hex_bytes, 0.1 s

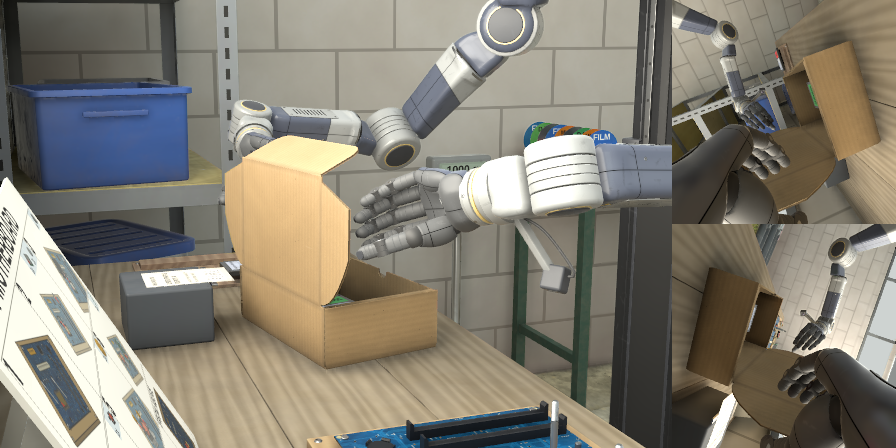R -136 207 1257, -44 39 -81, 87 -2 -49, 50, tips 15 14 125, 21 79 125, 4 79 125, -13 80 121, -27 81 110. L 37 207 941, -92 38 7, -7 -1 -100, 50, tips 15 -14 124, 21 -79 125, 4 -79 125, -12 -80 122, -27 -82 109. Base. Camera 1186, 0 19 98, 100 1 0

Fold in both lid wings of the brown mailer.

8008008008008008007B680080080080080080080080080080080080080080080080080080080080080078E800800800800800800800800800800800800800800800800800800
